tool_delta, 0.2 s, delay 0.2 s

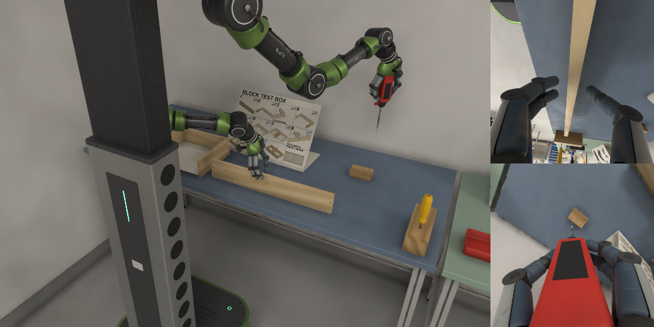R 530 539 1441, -2 100 5, -97 0 -26, 35, tips 0 -26 144, 12 26 146, -12 26 146. L 64 816 1329, 26 94 -23, 50 7 86, 40, tips 0 29 145, 12 -28 146, -12 -28 146. Base. Camera 905, 0 50 86, 100 1 0

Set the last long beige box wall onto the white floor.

R500500499500500500485t500539480i500465484m500466486 L511503529500500500501t500500500i500500500m500500500 B500500500
